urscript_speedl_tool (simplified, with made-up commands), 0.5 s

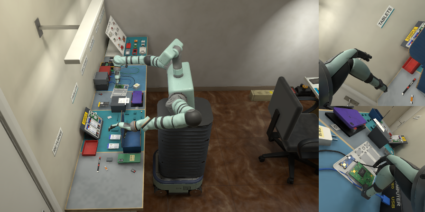R -363 1416 1897, 0 100 -1, -9 -1 -100, 38, tips 12 4 95, 13 74 96, 6 36 62. L -254 1176 1084, -56 83 -6, 82 55 -16, 81, tips 13 10 103, 18 -89 104, 3 -89 105. Base. Camera 1450, 0 66 75, 100 0 0

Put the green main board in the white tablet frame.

right: speedl(in_tool([0.003, 0.005, 0.022, 0.02, -0.01, 0.00]), a=5)
right: rq_move(133)
right: set_thumb([0.000, 0.000, 0.000])
right: set_index([0.000, 0.000, 0.000])
right: set_middle([0.000, 0.000, 0.000])
left: speedl(in_tool([0.000, 0.000, 0.000, 0.00, 0.00, 0.00]), a=5)
left: rq_move(0)
left: set_thumb([0.000, 0.000, 0.000])
left: set_index([0.000, 0.000, 0.000])
left: set_middle([0.000, 0.000, 0.000])
set_base([0.000, 0.000, 0.000])
